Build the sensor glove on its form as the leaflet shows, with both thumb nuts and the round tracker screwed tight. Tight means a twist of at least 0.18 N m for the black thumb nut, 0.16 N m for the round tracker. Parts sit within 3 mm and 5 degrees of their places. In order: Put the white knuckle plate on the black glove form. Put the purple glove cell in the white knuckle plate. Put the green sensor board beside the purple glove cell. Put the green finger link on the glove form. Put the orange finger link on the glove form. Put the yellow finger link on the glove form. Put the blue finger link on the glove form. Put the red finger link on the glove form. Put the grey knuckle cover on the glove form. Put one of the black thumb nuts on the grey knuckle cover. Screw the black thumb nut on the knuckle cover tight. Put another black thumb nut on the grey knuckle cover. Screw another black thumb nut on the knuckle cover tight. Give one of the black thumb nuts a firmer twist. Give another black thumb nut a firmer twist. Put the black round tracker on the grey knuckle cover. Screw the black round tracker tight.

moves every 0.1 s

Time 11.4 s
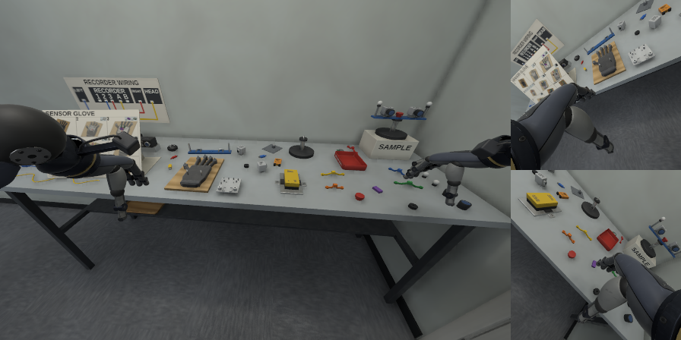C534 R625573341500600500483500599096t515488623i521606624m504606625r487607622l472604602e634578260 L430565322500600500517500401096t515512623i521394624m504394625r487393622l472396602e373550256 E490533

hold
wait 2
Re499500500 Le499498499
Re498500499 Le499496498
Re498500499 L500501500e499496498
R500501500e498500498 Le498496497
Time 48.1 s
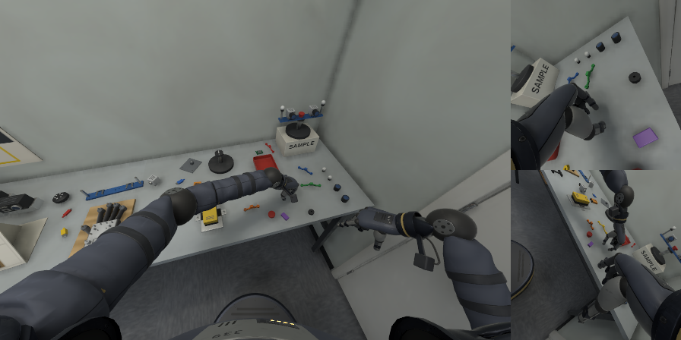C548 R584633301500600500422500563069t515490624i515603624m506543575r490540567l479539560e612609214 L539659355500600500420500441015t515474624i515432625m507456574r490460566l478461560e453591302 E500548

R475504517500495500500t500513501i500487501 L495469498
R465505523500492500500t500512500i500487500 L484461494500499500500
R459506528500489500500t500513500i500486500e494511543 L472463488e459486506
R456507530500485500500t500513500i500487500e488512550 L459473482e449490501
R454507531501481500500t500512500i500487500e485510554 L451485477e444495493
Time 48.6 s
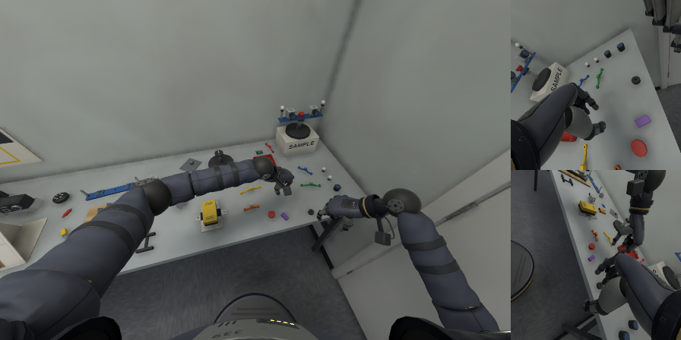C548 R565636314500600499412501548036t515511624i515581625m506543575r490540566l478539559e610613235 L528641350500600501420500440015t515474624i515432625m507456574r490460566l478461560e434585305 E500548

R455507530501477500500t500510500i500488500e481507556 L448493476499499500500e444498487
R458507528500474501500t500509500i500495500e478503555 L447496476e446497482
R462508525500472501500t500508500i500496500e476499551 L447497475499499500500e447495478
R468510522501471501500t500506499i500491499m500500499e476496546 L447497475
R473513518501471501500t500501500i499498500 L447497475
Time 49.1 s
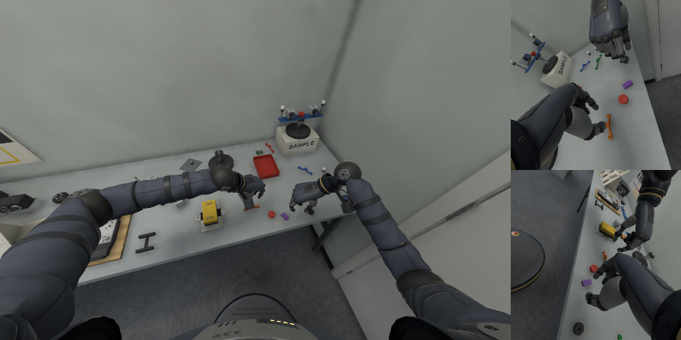C548 R543641329501600500400501499016t515525624i516568625m506543574r490540566l478539559e598614264 L499638336500600501421501438015t515474624i515432625m507456574r490460566l478461560e405583294 E500548

R478517514500471501500t500508498i500493498 L448497475499499500500
R484521511500471500500t502520494i503483494m500500497r500500497l501500498 L448498475
R489524508501472500500t500501500i500498500m500501500r500501500l501500500 L447497476
R494526504501472500500t499492502i498508502r500500501 L447497475
R497524502500477500500m500500502 L448497475500499501500
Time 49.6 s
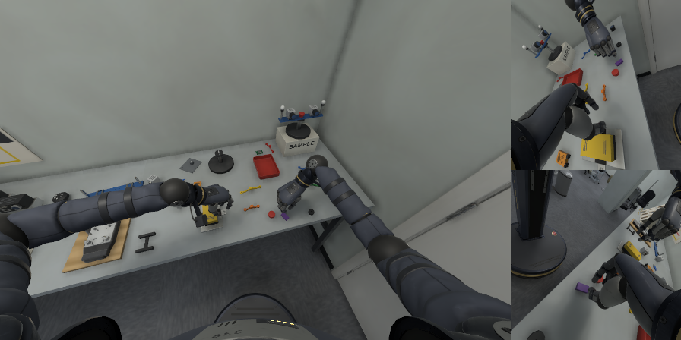C548 R535653334500600500415500447007t515531623i516562624m506544573r490540565l479539559e587610280 L470636323500600501422501437015t515474624i515432625m507456574r490460566l478461560e380574272 E500548

R499520501500488501500i499506501 L448496475
R500515500 L448496476499499500500
L448496476
R500501499501500500500 L449497476499499500500
L451497477
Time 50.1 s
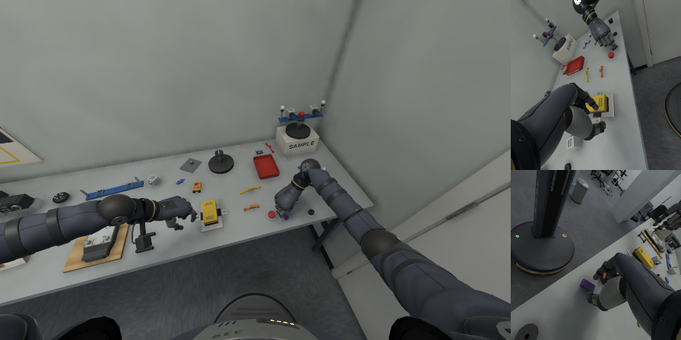C548 R535660335500600500422500438015t515525624i515568625m506543574r490540566l479539559e584610283 L441634309500600501423500436015t515474624i515432625m507456574r490460566l478461560e366558245 E500548

L455497479
L462498483
L470498487
L478498490500500500500
L486499493
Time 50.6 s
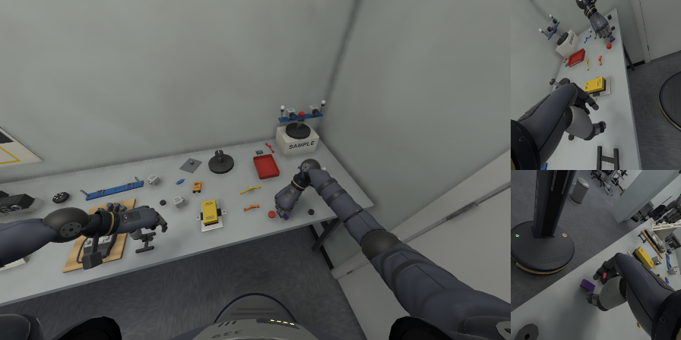C548 R535660334500600500422500438016t515525624i515568625m506543574r490540566l479539559e584610282 L422632300500600501424501435015t515474624i515432625m507456574r490460566l478461560e365545228 E500548

L494500497
hold
hold
R500505499 L500500500
R499509498500500499500 L500500500
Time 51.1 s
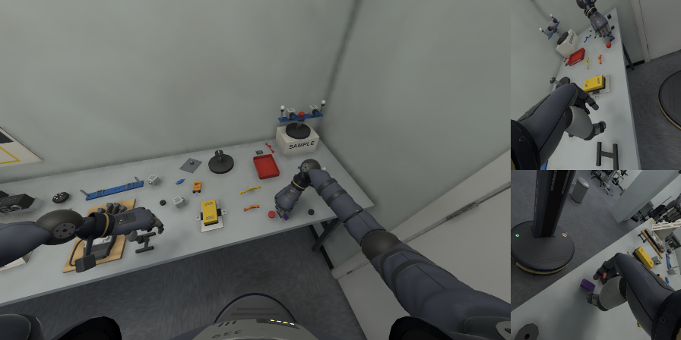C548 R535661334500600500422500438016t515525624i515568625m506543574r490540566l479539559e584610282 L420632299500600501424500435015t515474624i515432625m507456574r490460566l478461560e365544227 E500548

R499510498
R500508499
R500505500
hold
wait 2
Rt500505500i500496500
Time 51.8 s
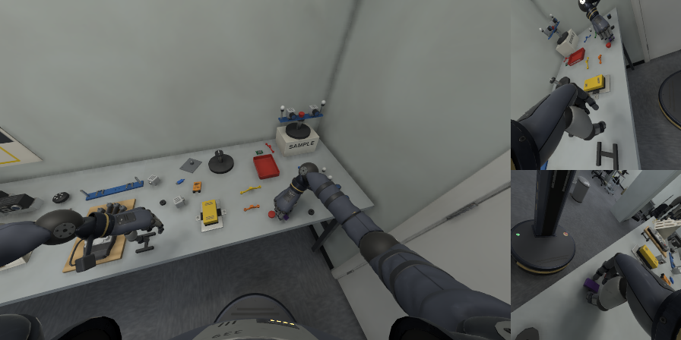C548 R534664334500600500422501438016t515525624i515568625m506543574r490540566l479539559e583610282 L420633299500600501424500435015t515474624i515432625m507456574r490460566l478461560e365544227 E500548

hold
Rt500505500i500496500
Rt500504500i500496500
Rt500503500i500496500
Rt500504500i500496500
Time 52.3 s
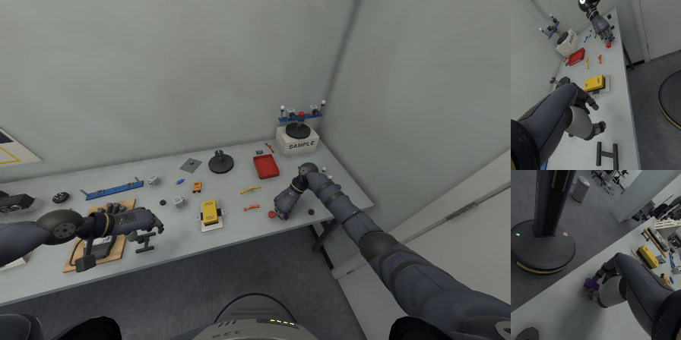C548 R534664334500600500422501438006t515531624i515563626m506543574r490540566l479539559e583610282 L420633299500600501424500435015t515474624i515432625m507456574r490460566l478461560e365544227 E500548

Rt500501500i500498500
Rt501505498i501495498m500500499r500500499l500500499
Rt501509497i501490497m500500497r500500497l500500497
hold
Rt501509497i501491497m500500497r500500497l501500497
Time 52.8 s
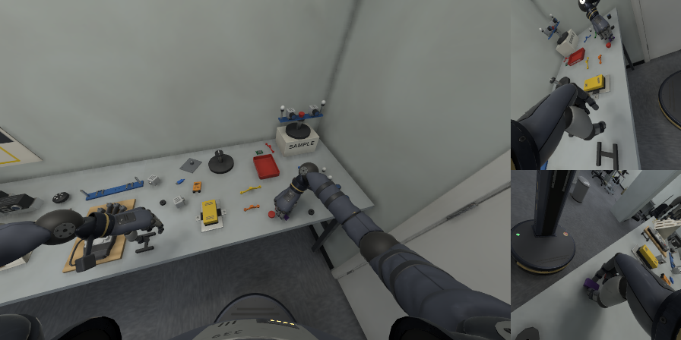C548 R534664334501600500422501438005t515532624i515561625m506543571r490540563l479539557e583610282 L420633299500600501424500435015t515474624i515432625m507456574r490460566l478461560e365544227 E500548

Rm500500497r500500497
Rm500500497r500500497l501501498
Rm500500497r500500497l500500498
hold
R500494500500502500500m500500497r500501497l500500498
R500482500500504500500
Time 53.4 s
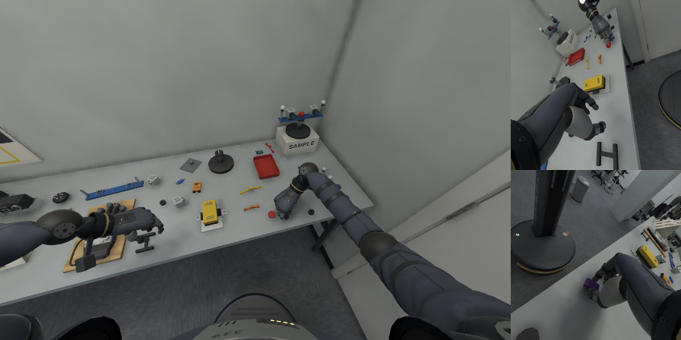C548 R534663334501600500421501439005t515532624i516561625m506544567r491540559l479539553e583610282 L420633299500600501424500435015t515474624i515432625m507456574r490460566l478461560e365544227 E500548

R501476500500511500500t501509498m500500497l500501498
R501477501499522500500
R501481502499529500500m500501498r499501499l500501499
R502483503500530500500
R503484504500530500500
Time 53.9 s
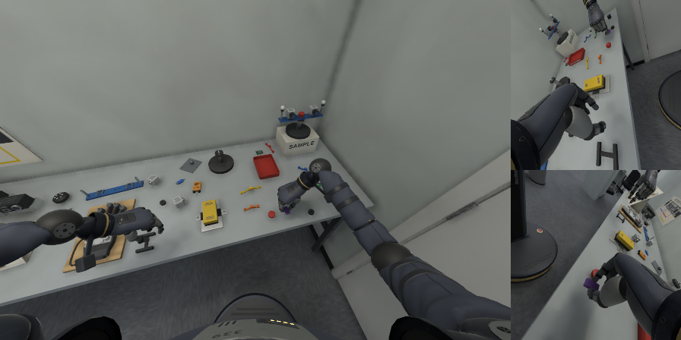C548 R535651335501600499403501475005t515532624i516561625m506545563r490541557l478541551e589613275 L420633299500600501424500435015t515474624i515432625m507456574r490460566l478461560e365544227 E500548

R503486505500530500500r500502499l500501500
R503487506500530500500e502510481
R504489508501530500500
R504490509501531500500
R505491509500531500500
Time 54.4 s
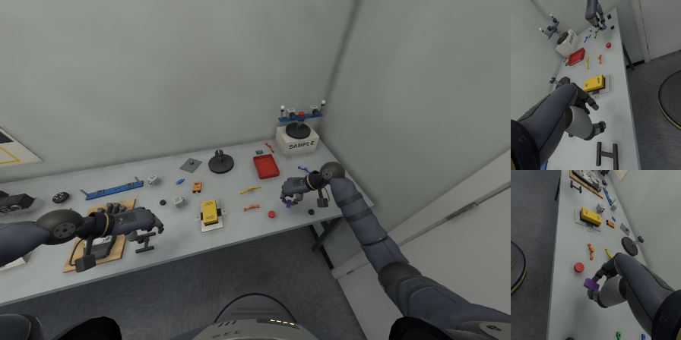C548 R537644339500600500406500533005t515532624i516561625m506545563r490543556l478542551e591617265 L420632299500600501424500435015t515474624i515432625m507456574r490460566l478461560e365544227 E500548

R505493509500530500500
R504494510500530500500
R505495510500530500500
R505496510500530500500e482509492
R505497511500530500500
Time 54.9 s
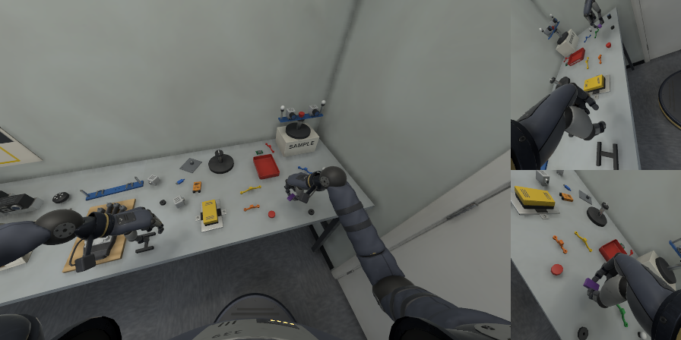C548 R540641344500600499440500580005t515532624i516561625m506545563r490543556l478542551e586622260 L420632299500600501424500435015t515474624i515432625m507456574r490460566l478461560e365544227 E500548

R505498511500530499500
R506499511500530499500
R506499511500531499500e482504503
R505499512500531499500e489500508
R505499512500530499500e495496513
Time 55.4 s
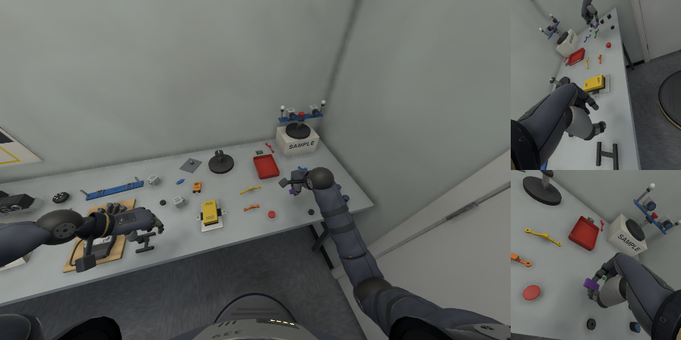C548 R543641351500600499494501600005t515532624i516561625m506545563r490543556l478542551e576624260 L420633299500600501424500435015t515474624i515432625m507456574r490460566l478461560e365544227 E500548

R506500512500530499500e497494516
R506500513500530500500e500492521
R506500513500530500500e498490523
R507499514500530499500e497488525
R507499514500530500500e496485528
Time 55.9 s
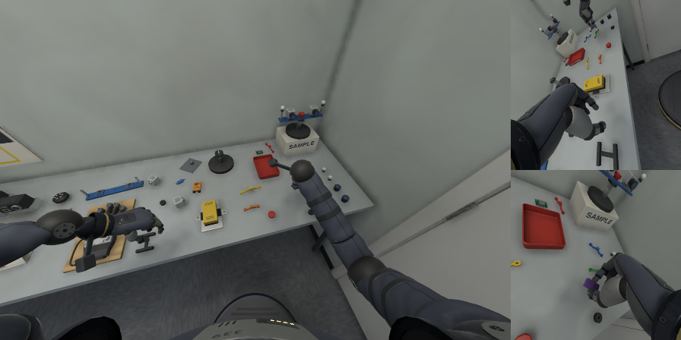C548 R546640358500600500550500587005t515532624i516561625m506545563r490543556l478542551e574619272 L420633299500600501424500435015t515474624i515432625m507456574r490460566l478461560e365544227 E500548

R508499515500531500500e488487526
R508499516500529500500e479489523
R508499516500526500500
R506499512500519499500
hold
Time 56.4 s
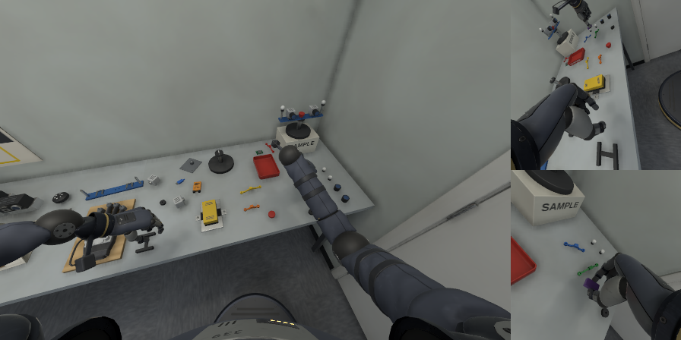C548 R551640366500600500586500552005t515532624i516561625m506545563r490543556l478542551e565613284 L420632299500600501424500435015t515474624i515432625m507456574r490460566l478461560e365544227 E500548

R501500500500502500500
hold
hold
B500500502
B500500507
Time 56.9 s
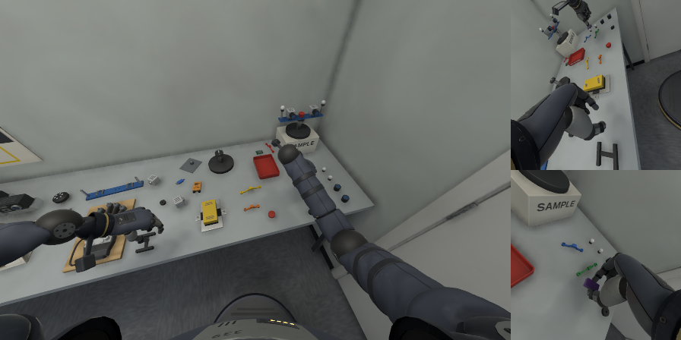C548 R551640366500600500587500550005t515532624i516561625m506545563r490543556l478542551e565613284 L420632299500600501424500435015t515474624i515432625m507456574r490460566l478461560e365544227 E500548

B500500515
B500500523
R499499500 L499500499 B500500531
B500500538
L499500499500499500500 B500500545
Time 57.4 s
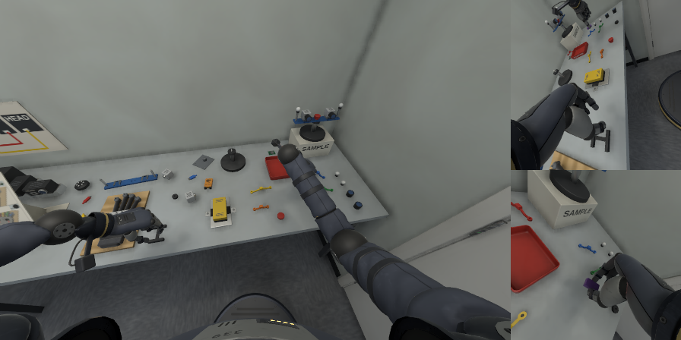C548 R550640366500600500587500550005t515532624i516561625m506545563r490543556l478542551e565613284 L420632299500600501424500435015t515474624i515432625m507456574r490460566l478461560e365544227 E500548

R499500500 B500500551
R499500500500499500500 B500500557
B500500562
B500500567
B500500571
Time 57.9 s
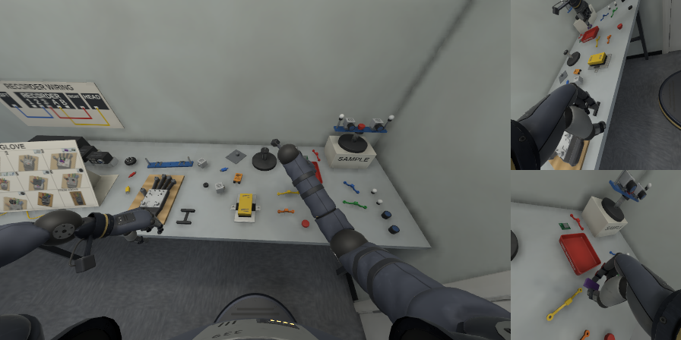C548 R550640366500600500586500551005t515532624i516561625m506545563r490543556l478542551e565613284 L420632299500600500424500435015t515474624i515432625m507456574r490460566l478461560e365544227 E500548

B500500574
R499499500 L500500499 B500500577
B500500580
B500500581
R500500499 B500500581
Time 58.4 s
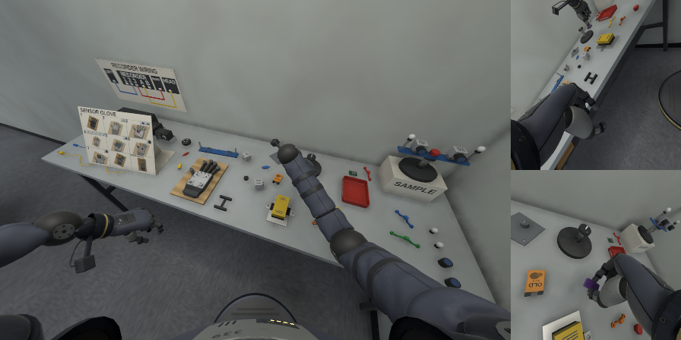C548 R550640367500600499586500551005t515532624i516561625m506545563r490543556l478542551e565612284 L420633299500600501424500435015t515474624i515432625m507456574r490460566l478461560e365544227 E500548

B500500581
B500500581
B500500579
B500500576
B500500573
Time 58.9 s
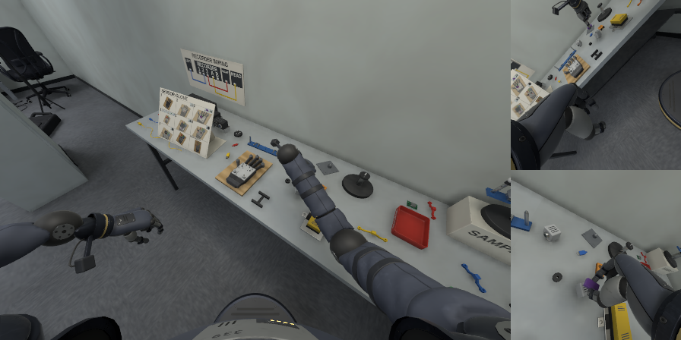C548 R550640366500600499586500551005t515532624i516561625m506545563r490543556l478542551e565613284 L420633299500600501424500435015t515474624i515432625m507456574r490460566l478461560e365544227 E500548

B500500569
B500500564
R501500500 B500500559
B500500554
B500500547
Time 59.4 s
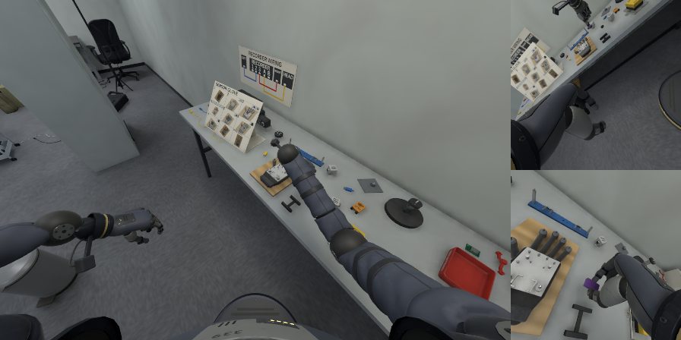C548 R550640367500600500586500551005t515532624i516561625m506545563r490543556l478542551e565613284 L420633299500600501424500435015t515474624i515432625m507456574r490460566l478461560e365544227 E500548

R501500499 B500500540
B500500533
R502500500 L501499501 B500500527
B500500519
B500500511
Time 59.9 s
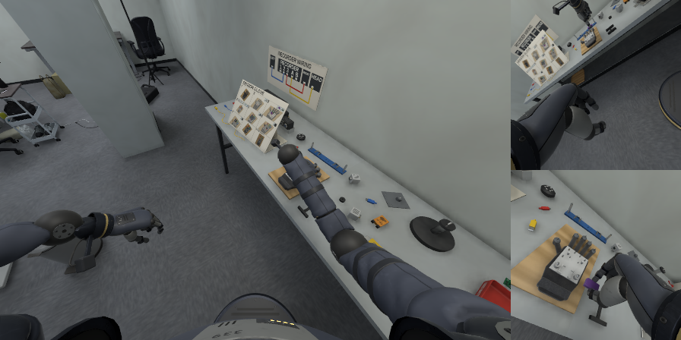C548 R550640366500600500586500551005t515532624i516561625m506545563r490543556l478542551e565613284 L420632299500600501424500435015t515474624i515432625m507456574r490460566l478461560e365544227 E500548

R501500500 L501500501
hold
hold
hold
L500500499
hold
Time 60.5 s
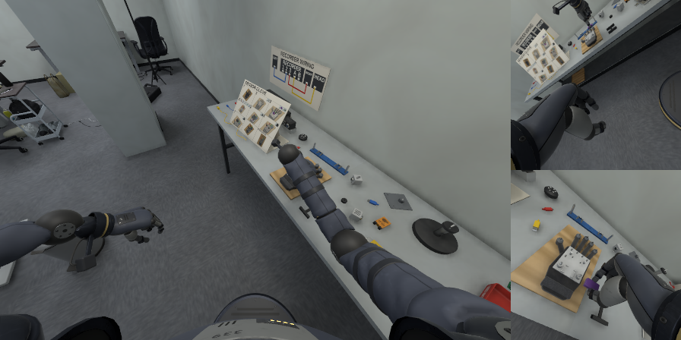C548 R551640366500600500586500551005t515532624i516561625m506545563r490543556l478542551e565613284 L420632299500600501424500435015t515474624i515432625m507456574r490460566l478461560e365544227 E500548

hold
R500501510
R501504520
R500509527
R500515530
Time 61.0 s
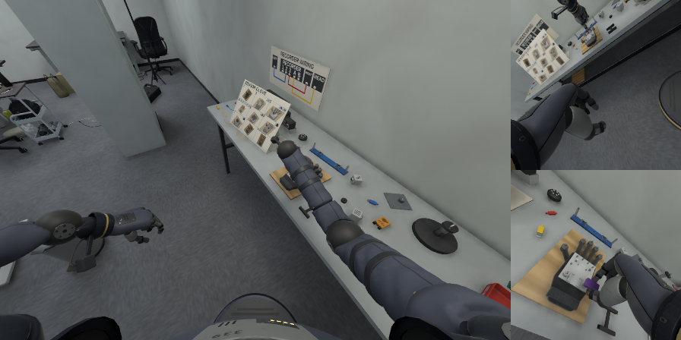C548 R551643376500600499586500551005t515532624i516561625m506545563r490543556l478542551e562609289 L420632299500600501424500435015t515474624i515432625m507456574r490460566l478461560e365544227 E500548

R500520523
R501523514501500501500
R501520506
R500515502
R500509500
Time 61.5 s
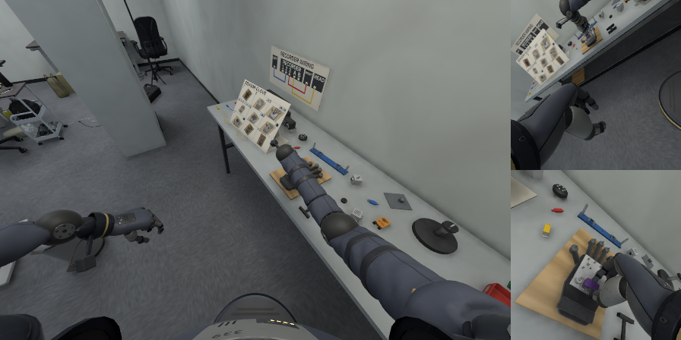C548 R551653381499600500586501551005t515532624i516561625m506545563r490543556l478542551e558605293 L420632299500600501424500435015t515474624i515432625m507456574r490460566l478461560e365544227 E500548

hold
hold
hold
R500500499
R500501498500501499500
hold
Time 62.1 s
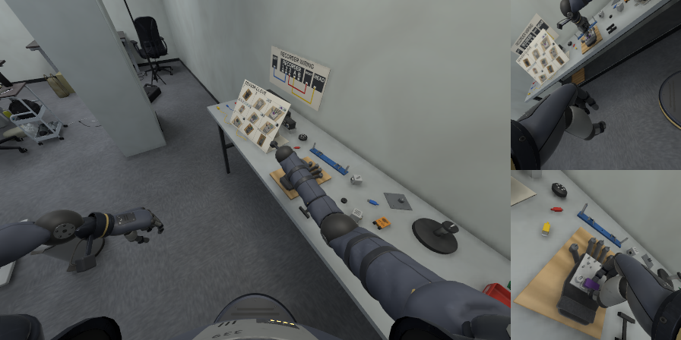C548 R551654381500600500587500550005t515532624i516561625m506545563r490543556l478542551e558606292 L420632299500600501424500435015t515474624i515432625m507456574r490460566l478461560e365544227 E500548

R500501500
R501502500
R500502500
R500502500
R500502500
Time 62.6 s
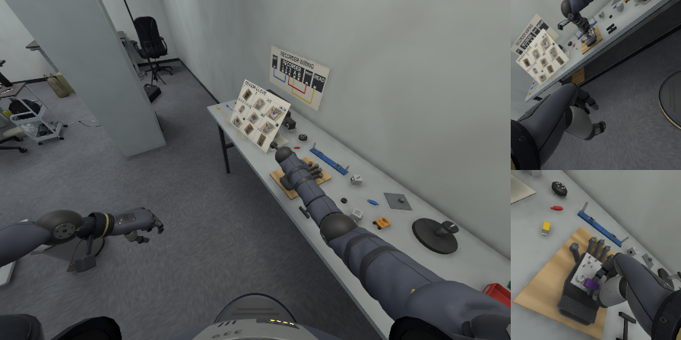C548 R551655381500600500587500550005t515532624i516561625m506545563r490543556l478542551e558606292 L420632299500600501424500435015t515474624i515432625m507456574r490460566l478461560e365544227 E500548

R500502500
Rt500510497i501492498
hold
hold
Rt501505499i501495499 L499491503500499500500
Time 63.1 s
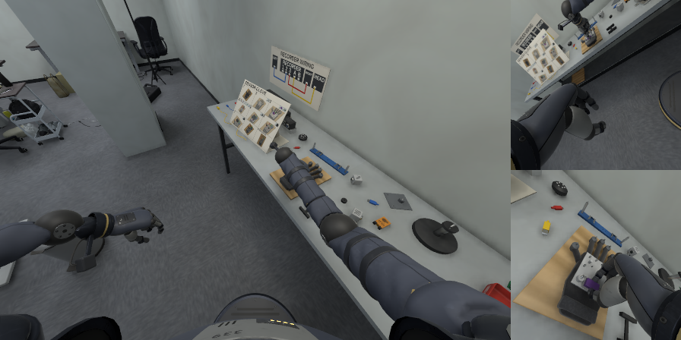C548 R551655381500600500587500550005t514533624i515561625m506545563r490543556l478542551e558606292 L420632299500600500424500435015t515474624i515432625m507456574r490460566l478461560e365544227 E500548

Rt501500500i500499500 L496485510500498500500
Rt501498500i500501499 L490496525500493500500
Rt500497500i500502499 L484510541500487500500
R500499500t500497500i500503500 L480517549500484500500
R500497500 L479517550500482500500
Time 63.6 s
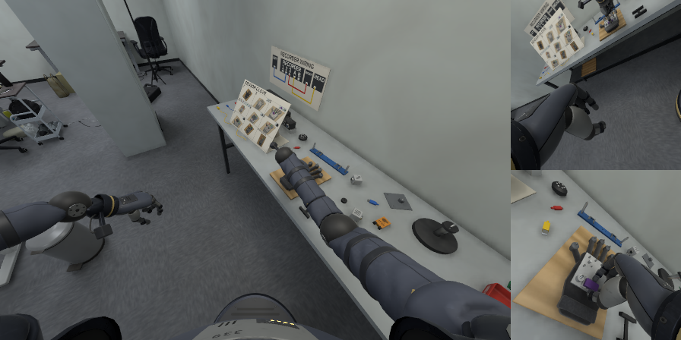C548 R551655381500600500587500550010t515529624i515564625m506545563r490543556l478542551e558606292 L412634318500600500439500421015t515474624i515432625m507456574r490460566l478461560e365550235 E500548

R501486499500498500500t500498500i500502500m500499504r500499502l500500502 L482515544500484500500
R502474497500495500500r500498506l500499503 L486512536500488501500
R507470485500488500500m500498505r500499504l500499503 L490508526501492501500
R512472472500481500500t500499500i499501500m500500506r500497504l501498505e538520475 L493505518501495500500
R516479462500476500500r500498504e548521466 L495503510501497500500
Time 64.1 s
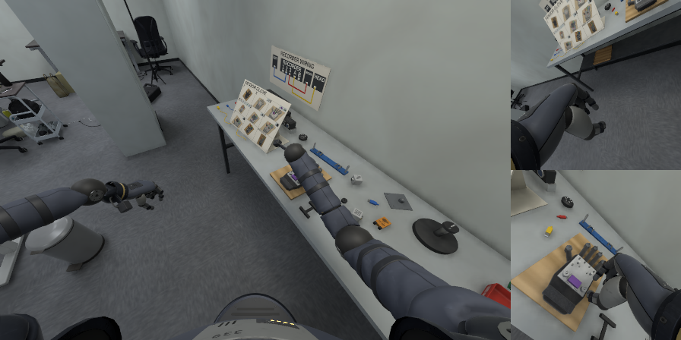C548 R555641373500600501573499568012t515528624i515567625m506543570r490540562l478540556e568611286 L406640334501600500454500411015t515474624i515432625m507456574r490460566l478461560e366558246 E500548

R519487456500471500500m500501504l500500503
R520492453499468500500l500500502 L500500500
R519494454499467500500m500500502r500501502 L500500500500500501500
R518496456499468500500 L500500500
R518496457499468501500
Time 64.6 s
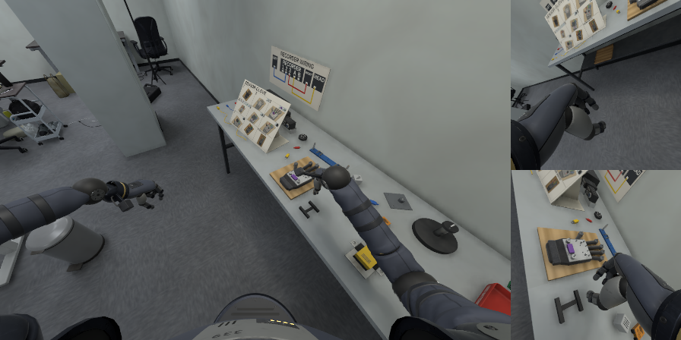C548 R565637348501600500522499597013t515527624i515567625m506543574r490540566l478539559e597616261 L406640335500600500455500411015t515474624i515432625m507456574r490460566l478461560e366559247 E500548

R518496458499467501500
R518496458499467501500e554468457
R518496457499468501500e553458457
R518496456500468501500
R518496457500470501500
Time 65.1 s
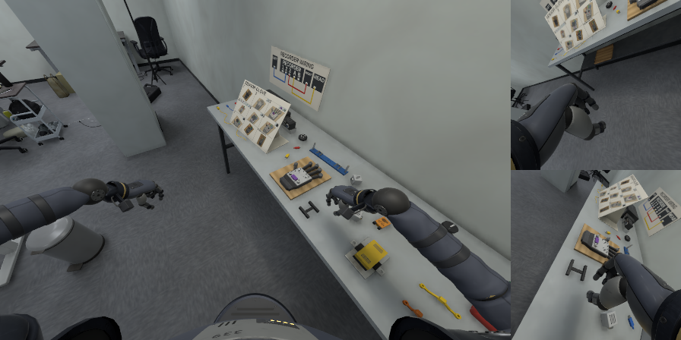C548 R575635324501600500462500592013t515527624i515567625m506543574r490540566l478539559e626597238 L406640335500600500455500411015t515474624i515432625m507456574r490460566l478461560e366559247 E500548

R518495460499473500500
R516495462499475500500e524450472
R515496463499477501500e511469468
R515496465500480501500e502483467
R513496472500486501500e498493472
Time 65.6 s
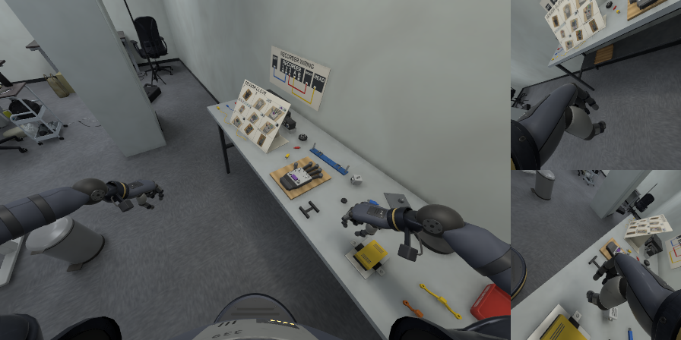C548 R583633304500600501427500568013t515527624i515567625m506543574r490540566l478539559e637575220 L406640335500600500455500411015t515474624i515432625m507456574r490460566l478461560e366559247 E500548

R510498480499491500500
R505500490
R502500498
hold
hold
